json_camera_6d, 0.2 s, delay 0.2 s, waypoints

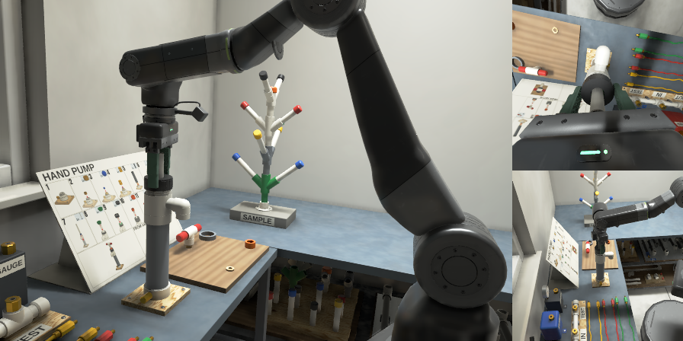R -207 17 852, -7 98 20, -10 19 -98, 58. Base. Camera 476, 6 -98 -20
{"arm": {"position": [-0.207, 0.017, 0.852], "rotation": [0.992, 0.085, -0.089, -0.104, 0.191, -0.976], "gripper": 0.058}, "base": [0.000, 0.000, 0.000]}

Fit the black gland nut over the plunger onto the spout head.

{"arm": {"position": [-0.207, 0.020, 0.852], "rotation": [0.993, 0.086, -0.085, -0.100, 0.188, -0.977], "gripper": 0.070}, "base": [0.000, 0.000, 0.000]}
